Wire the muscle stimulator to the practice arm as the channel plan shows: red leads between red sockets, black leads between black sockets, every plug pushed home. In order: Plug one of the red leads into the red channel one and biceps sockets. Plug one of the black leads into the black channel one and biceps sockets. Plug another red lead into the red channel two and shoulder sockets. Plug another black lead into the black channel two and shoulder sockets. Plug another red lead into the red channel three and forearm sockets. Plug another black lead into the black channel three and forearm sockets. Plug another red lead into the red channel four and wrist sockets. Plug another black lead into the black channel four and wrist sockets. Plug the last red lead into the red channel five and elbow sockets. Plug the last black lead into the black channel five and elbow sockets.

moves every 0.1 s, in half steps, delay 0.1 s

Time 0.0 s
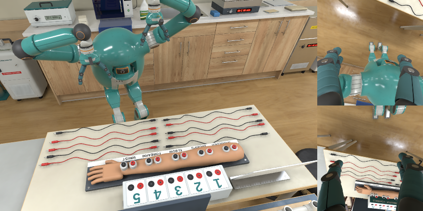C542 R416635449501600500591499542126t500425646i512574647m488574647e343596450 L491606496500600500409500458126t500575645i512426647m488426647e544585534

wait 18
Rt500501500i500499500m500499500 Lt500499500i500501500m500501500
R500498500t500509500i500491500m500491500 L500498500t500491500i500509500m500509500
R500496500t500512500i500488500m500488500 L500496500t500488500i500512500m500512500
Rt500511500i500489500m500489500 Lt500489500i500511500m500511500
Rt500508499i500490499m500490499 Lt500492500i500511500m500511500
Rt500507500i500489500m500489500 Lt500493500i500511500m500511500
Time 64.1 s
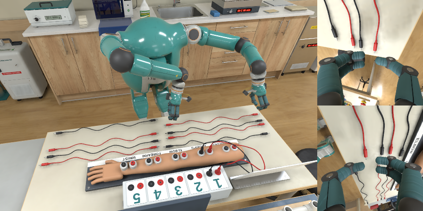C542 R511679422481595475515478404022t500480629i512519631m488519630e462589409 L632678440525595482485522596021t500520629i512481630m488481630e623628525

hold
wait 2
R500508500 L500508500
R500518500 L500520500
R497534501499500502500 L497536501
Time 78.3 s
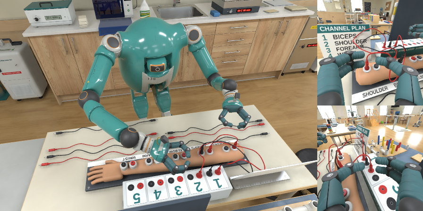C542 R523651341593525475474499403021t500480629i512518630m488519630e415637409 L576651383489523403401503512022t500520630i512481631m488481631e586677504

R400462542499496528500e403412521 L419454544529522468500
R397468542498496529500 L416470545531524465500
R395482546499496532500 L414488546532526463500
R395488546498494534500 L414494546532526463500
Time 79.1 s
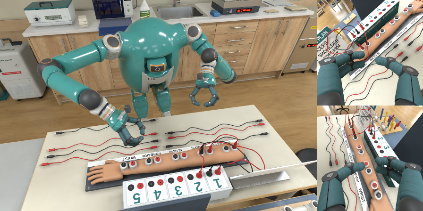C542 R479641360574563477482486403021t500480629i512518630m488519630e379605423 L541641402484568428422536551022t500520630i512481631m488481631e595652478

R394498548498494534500 L416510545531524465500e481384423
R394498548500494535500 L417524543530522467500e466398433
R395496546500496535500 L417542543528520470500e452412440
R395500546500496535500 L416560542527520472500e442426446
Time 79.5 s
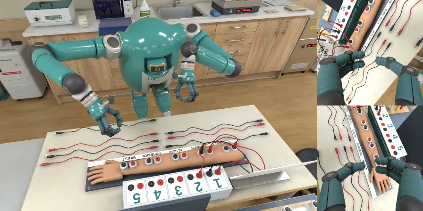C542 R455641370557579478490480403021t500480629i512518630m488519630e369592436 L523644412495585448443540572022t500520630i512481631m488481631e590629461

R396506547498496534500 L418572542526520473500e432432449
R396510547499496532500 L418574542523518474500e419428453
R400524545500496531500 L420576543523518474500e404446458
R404538542499496528500 L420576543523518474500e392486467
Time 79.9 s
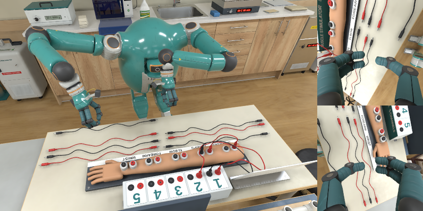C542 R432643380536590478497477403021t500480629i512518630m488519630e364581451 L506659421508593464462536585022t500520630i512481631m488481631e575613449

R406550543499496525500 L424574540524516477500e391518475
R407552541500498523500 L430566537520516479500e394506485
R407556541500498523500 L447550529515512483500e418496492
R408554543497498524500 L466530517509508489500e445500497
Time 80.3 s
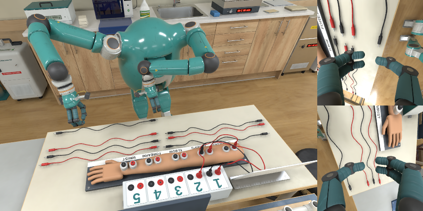C542 R411653388519596477504476403021t500480629i512518630m488519630e364573463 L490674430522595478479526594022t500520630i512481631m488481631e552612443

R408556543499496525500 L482518510e475508499
R409554541499496525500 L495506504
R409554541500498523500e504486516 L500500500500500500500
R408554543500498523500
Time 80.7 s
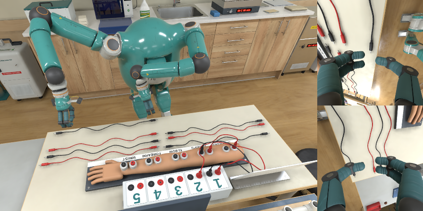C542 R391665397502597476511476404021t500480629i512518630m488519630e366567470 L486679433526595481483523596022t500520630i512481631m488481631e544613443

R412552540498498522500 L500500500
R419548537499498521500
R439536526500498516500
R461524518500498512500
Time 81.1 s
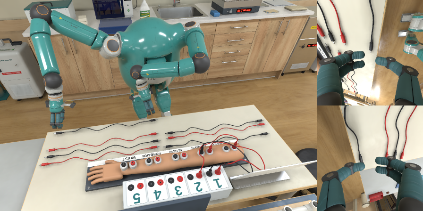C542 R371676405487596475516477404021t500480629i512518630m488519630e367565470 L486679433526595482483523596022t500520630i512481631m488481631e544612443

R480512509
R493504503499500502500
hold
hold
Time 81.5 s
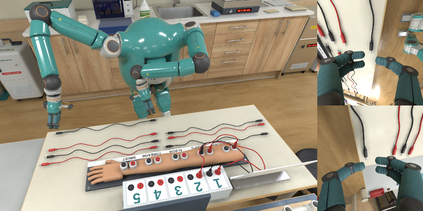C542 R366679408483595474518478404021t500480629i512518630m488519630e367565469 L486679433526595482483523596022t500520630i512481631m488481631e544612443

R501512498 L499508497
R501528498 L501520494
R500544500 L501534491502500501500
R500554500499502502500 L500542488502502501500
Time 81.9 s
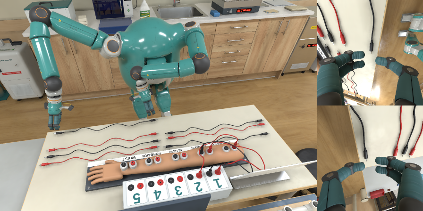C542 R366682408482595474518478404021t500480629i512518630m488519630e366567467 L486681432526595482483523596022t500520630i512481631m488481631e544614443

R500550500 L501546491
R500538500 L500542493
R500524500 L500532496
R500514500 L501524498
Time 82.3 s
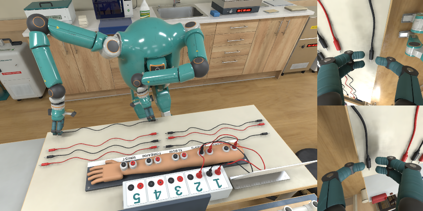C542 R366692408482595474517477404021t500480629i512518630m488519630e364574462 L486690430526595482484522596022t500520630i512481631m488481631e544619444

L500516500
R500502500 L499510502
L499504502
L500502500
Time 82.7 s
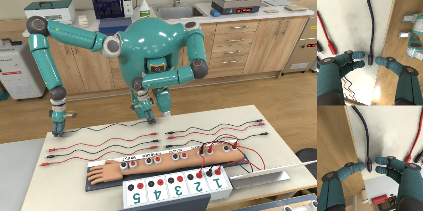C542 R366694408482595474517477404021t500480629i512518630m488519630e363575460 L486694430526595482484523596022t500520630i512481631m488481631e543621444

hold
L500500500
hold
R500502500 L500504500
R500504500t500504500i500497500m500496500 L501506498t500496500i500505500m500504500
R500504500t500505500i500496500m500495500 Lt500495500m500505500
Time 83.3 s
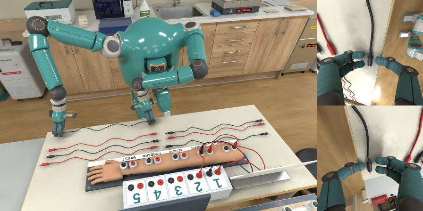C542 R366694408482595474517477404021t500480629i512518630m488519630e363575460 L486694430526595482484523596021t500519629i512481631m488481631e543622444

L501504498i500505500m500505500
Rt500503500i500496500m500495500 Lt500497501i500506500m500505500
Rt500503500i500496500m500495500 Li500505500m500505500
Rt500503500i500496501m500495500 Lt500498501i500506500m500505500
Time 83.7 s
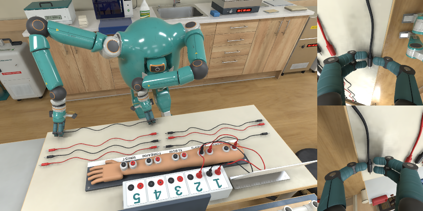C542 R366695408481595474517477404011t500485629i512514630m488513630e363575460 L486694430526595482484522596009t500514629i512488631m488487631e543622444

Rt500503500i500496501m500495500 Lt500497501i500506500m500505500
Rt500504500i500495500m500495500 Lt500502501i500506500m500501500
R498502499t500499500i500495500m500500499 L501504498t500496497i500504497m500504497
R498504499i500495500m500500499 L503506499t500489493i500510493m500510494
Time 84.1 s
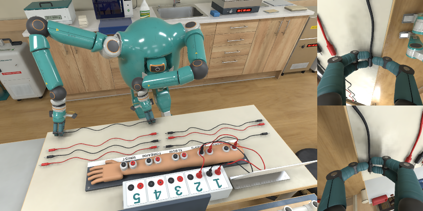C542 R366695408481595474517477404005t500488630i512509631m488511632e363575460 L486694430526595482484523596005t500513630i512492632m488490631e543622444

R498506499t500503498i500498499m500496498 L502506501t500484490i500513491m500514492
R498506499t500506497i500498498m500494498 L503506499
Rt500504498m500496498 L503508499
R498506499t500504498m500495498
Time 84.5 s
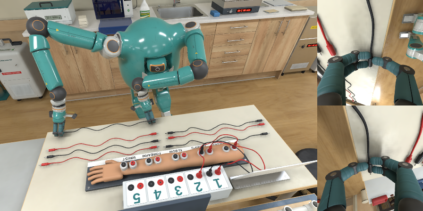C542 R366695407482595474517477404004t500487629i512508630m488510631e363576460 L486695430526595482484523596004t500513629i512493630m488490631e543622444

Rt500505498
R498506499t500505498i500497499m500494497
R498508499
Rt500506497i500496498m500493496
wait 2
Rt500508496i500495498m500492496
hold
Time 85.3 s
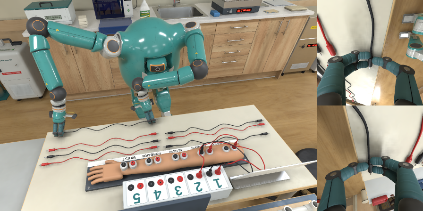C542 R366695407481595474517477404004t500488629i512508630m488511631e363576460 L486695430526595482484523596004t500513629i512493630m488489631e543622444

hold
R498500499t500509495i500494497m500490495 L501500498
R501488498 L501488498
R505468496501500498500 L504468498499498502500
R512446496500500496500t500511494i500493496m500489494 L507446497495496504500t500487492i500510495m500512494
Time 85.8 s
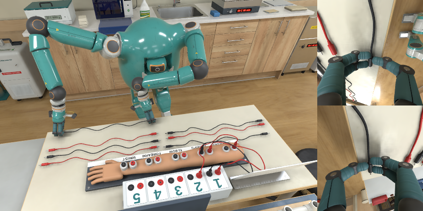C542 R366693407482595474517478404004t500488629i512508630m488511631e364575460 L486693429526595482484522596004t500513630i512493630m488490631e544622444

R525430490502500489500 L515428491490492508500t500488493i500509495
R539420482502502482500t500512493i500492496m500488494 L524414484484486511500m500511494
R551412475502504478500e507472546 L531404479479480515500e558444500
R560408471502504473500t500513492i500490495m500487493e499488548 L538398476477478519500e564442506
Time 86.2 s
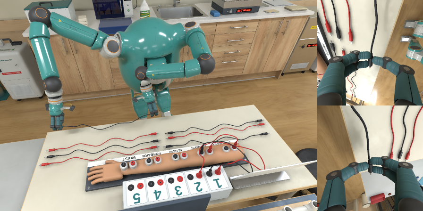C542 R372678404490596475514477404004t500488630i512508630m488511632e367567467 L490676427521595475475530592004t500513630i512493631m488490631e550614443

R563408470502502471500 L541396476474478519500e568446511
R563410470502502471500t500514491i500489494m500486492 L540398473473478521500e563450515
R562410468502504473500 L541404471473476521500e561454519
R564412469502504473500t500515489i500489492m500485491 L545414469473476521500
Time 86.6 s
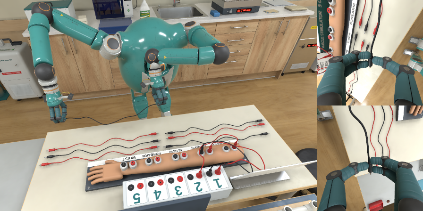C542 R386658398510597477507476403004t500488630i512507631m488510632e366565476 L498654421512591459455541579004t500513630i512493631m488490631e564602446

R570424466503504472500 L555434463472474523500
R577442463502504471500t500517489i500488492m500484491 L565458458469472523500
R587464457501504472500 L574482452468472525500
R594484454501504472500 L580496446465470526500
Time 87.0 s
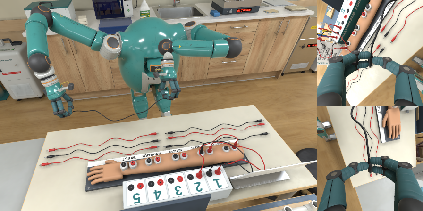C542 R402642391529593478500477403003t500488630i512507631m488510632e364568474 L510641413506581442434547558004t500513630i512493631m488490631e579598452

R600496451503502472500 L584502443465470526500e575534546
R603500450502502471500 L583504445465470526500e569534549
R605502451501504472500 L583504445465470526500e560540548
R604504453501504472500 L581504444464470528500e552544546
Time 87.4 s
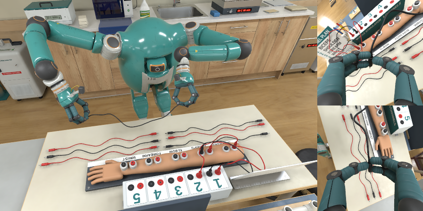C542 R424641381547586479493480402003t500488631i512508631m488510632e363576461 L528641401507565425415543530004t500513630i512493631m488490631e595605461

R605506451501504472500 L581506444464470528500e544548543
R603502450501504472500 L581504444464470528500m500511494e533564541
R603502450501504472500 L581504444465470526500e523590540
R605502451501502472500 L580512446465470526500t500486491i500510493m500513493e509612538
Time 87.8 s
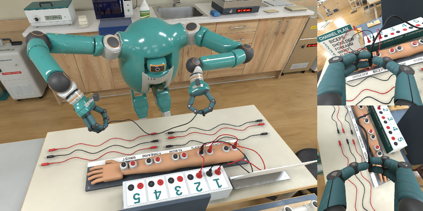C542 R447641371563575479487483402003t500488631i512508631m488510632e366586445 L546641388514546412404528500004t500513630i512493631m488490631e605616471

R605504451501502472500 L576526448469474523500t500484489i500512492m500514492e495622539
R604502453502504471500 L570542451471476520500t500483488m500515491e479626541
R604502453502504471500 L564558457476480516500i500513492e465624542
R604502453501504472500 L555566463480484514500e456614541
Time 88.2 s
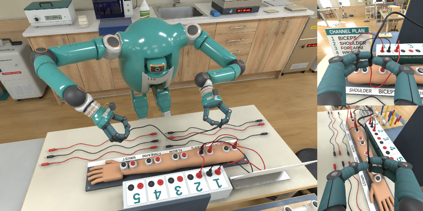C542 R470641361577561478482488402003t500488631i512508631m488510632e373598430 L562647377524530408403509477004t500513630i512493631m488490631e604640479

R604506453501504472500 L543564472485488509500e456592534
R605506451501504472500 L528550482490492505500e462566524
R604510453501504475500 L512532491t500484489i500512492m500514492e472542516
R603516455501504475500 L502518497497498501500t500487492i500509494m500512494e480526509
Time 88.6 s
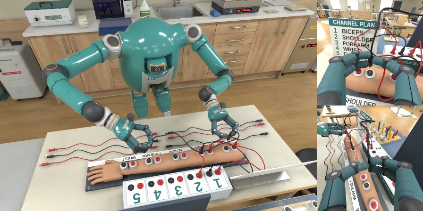C542 R493642351587544477478494403003t500488631i512508631m488510632e386610417 L571659372530523407405501470004t500513630i512494631m488490631e596660486

R597528456500502477500 Le491512504
R592546457501502479500 L500502500
R587550462499504483500
R580552465499504486500
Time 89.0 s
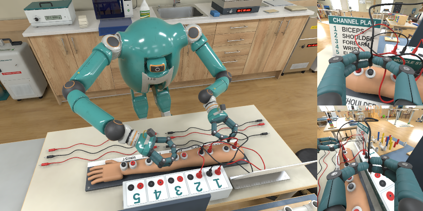C542 R514649341592530477476499403003t500488631i512508631m488510632e405625409 L571661372530522407405500469004t500513630i512494631m488490632e593663488

R562546472500502488500
R542538481501502491500
R521526489
R507516497
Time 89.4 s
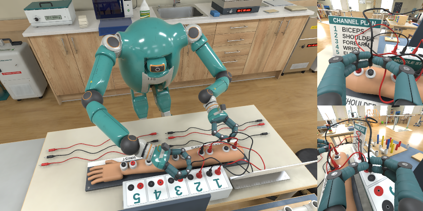C542 R526657336594523475474502403003t500488631i512508631m488510632e422638408 L571660372530522407405500469004t500513630i512494631m488490632e593663488

R500506500
hold
hold
hold
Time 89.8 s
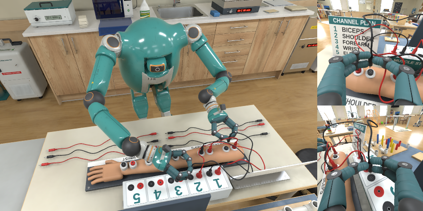C542 R526659336594523475474501403003t500488631i512508631m488510632e423639408 L571660372530522407405500469004t500513630i512494631m488490632e593663488

hold
hold
hold
hold
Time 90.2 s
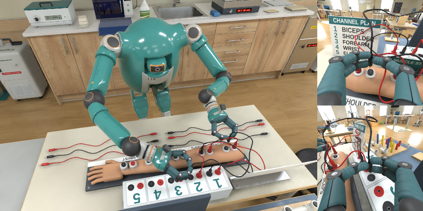C542 R526659336594523475474501404003t500488631i512508631m488510632e423639408 L571660372530522407405500469004t500513630i512494631m488490632e593663488

hold
R500506500 L498506499e492508502
R503512499 L499512497501500503500e485516505
R503520499 L500520496e481520507
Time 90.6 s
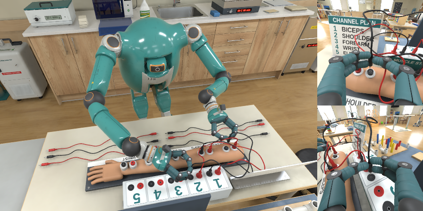C542 R526660336594523475474501403003t500488631i512508631m488510632e424639408 L570661372530523407405500469004t500513630i512494631m488490632e593664488

R503522499498500499500 L500524496501500503500e480522506
R503520499 L498522496e480522506
R503518499 L499518497e482518506
R501514498 L499516497e482516506
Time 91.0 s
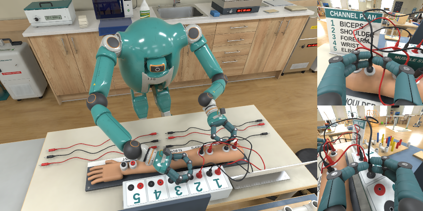C542 R527664336594522475474501403003t500488631i512508631m488510632e426642409 L570666371530524407405498469004t500513630i512494631m488490632e588668489

R501516498 L501516498e483516508
R500516500 L500516500
R500516500 L502514501t500486491i500510494m500512493
L501514498t500485490i500512493m500514492
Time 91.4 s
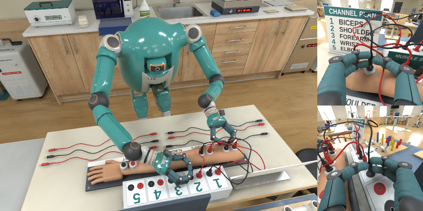C542 R527666336594522474474501404003t500488631i512508631m488511632e427643410 L570668370530523407405498469004t500513630i512493631m488490632e585671490

L501508498t500483489i500513492m500515491
Lt500483488i500513491
hold
hold
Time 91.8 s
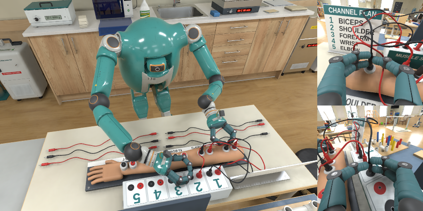C542 R527666336594522475474501404003t500488631i512508631m488511633e428644410 L570669370530523407405498469004t500513631i512494631m488490632e585671491

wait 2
R500508500
R500512500t500521484i500483489m500480487 L501510498t500479484i500517489m500519488
R500516500t500522483i500483488m500479486 L501514498t500478483i500517488m500520487e487512506
R500524500t500522482 L502522501i500518487e480520509
R500532500i500482487 L502530501t500477482e479520511
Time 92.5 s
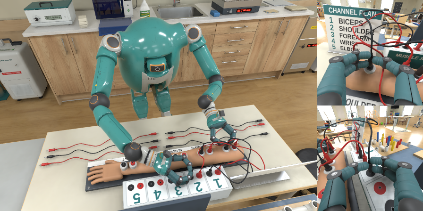C542 R527667336594522474474500404003t500489631i512508631m488511632e428644410 L570669370530522407405498469004t500513631i512494631m488490632e584672491

R500536500 L503536499
R500534500 L503540499
R500534500 L503534499
L503536499
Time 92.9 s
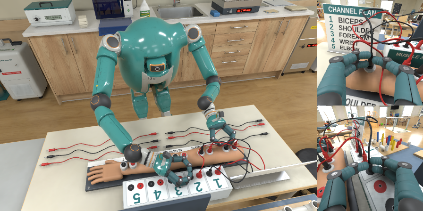C542 R527668336594521474474500404003t500489631i512507631m488511632e429645411 L570670370529521407405498470004t500512631i512494631m488490632e581675492

R501536498
hold
hold
R500526500 L503526499
R500516500501500503500 L500518500503500502500
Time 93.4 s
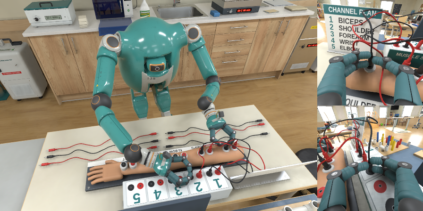C542 R527668336594520474474500404003t500489631i512508631m488511632e430646411 L570670370529521407405498470004t500512631i512494631m488490632e581675492

R500508500500500500500 L500508500500500500500
R500500500 L500500500
R500498500 L500498500
hold
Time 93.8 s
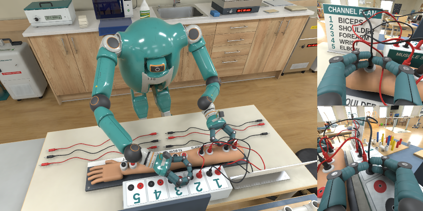C542 R527668336594521474474501404003t500489631i512507631m488511632e428646410 L570670370529521407405498470003t500512631i512494632m488490632e581675492

Lt500478483i500517488
Lt500481486i500515490m500517490
Ri500483488 Lt500482487i500514491
Rt500516488i500489492m500485490 Lt500487491i500508494m500511493
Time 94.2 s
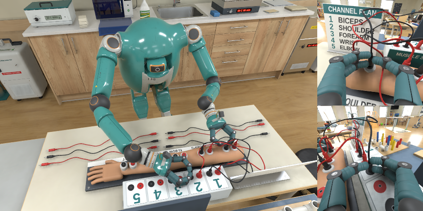C542 R527668336594521474474501404003t500489631i512507631m488510632e428646410 L570670370529522407405498469003t500512631i512494632m488490632e581675492

Rt500503495i500501497m500498495 Lt500498497i500497497m500500497
Rt500493499i500510499m500507498 Lt500506498i500489499m500492498
Rt500491500i500512500m500509498 Lt500508499i500488499m500491499
R496504502t500490501i500511501m500509500 L501504503502500501500t500509500i500490501m500491500
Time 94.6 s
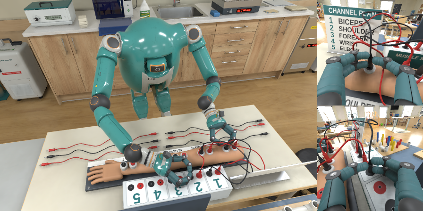C542 R527667336594520474474500404009t500486629i512512629m488513630e428646410 L570669370529521407405498470010t500514629i512488630m488487630e581675492

R491506504t500496500i500505501m500504501e487496499 L500502504t500504500m500496500
R481496505 L498482508t500501500i500499500m500499500
R471480508 L495460511t500499500e517486492
R468458511i500499500 L493436512504502498500
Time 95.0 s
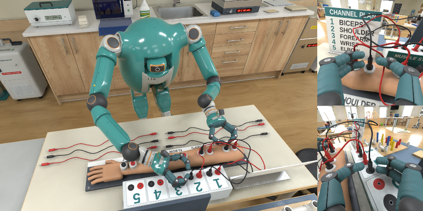C542 R525666336594521474473500404022t500480629i512519631m488519631e425644410 L570666372529522407405498470022t500520629i512481630m488481630e582675492

R463436510501500503500 L485420512508506495500
R455424512500498507500 L470416515513512489500e527456463
R443428517499498513500 L454424519522518483500e530444455
R426438521499496521500 L443438521530524478500e526438450
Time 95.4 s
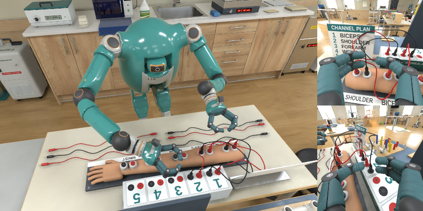C542 R516652339594524475474499403021t500480629i512518631m488519631e412636409 L565650375525527407403506476021t500520629i512482630m488481630e587668487

R410450525499496528500 L436454524533528476500e517438449
R398464529499496532500 L432474527536530472500e509442451
R395474530498496534500 L435486526536530472500e501446452
R392484530498496534500 L436494524535530474500e494450452
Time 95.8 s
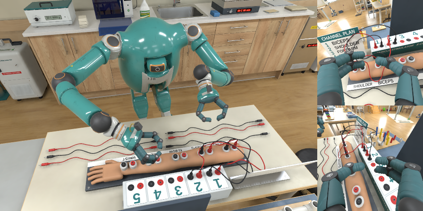C542 R496643344587543476477492403021t500480629i512518631m488519631e395617412 L551641380513546412404527500021t500520629i512482630m488481630e591655476

R392492530499494537500 L436496524535530474500e485450451
R391494532498494538500 L434498523535530474500e476448450
R391496532498494538500 L434498523535530474500
R391498532499496537500 L434498523536530472500
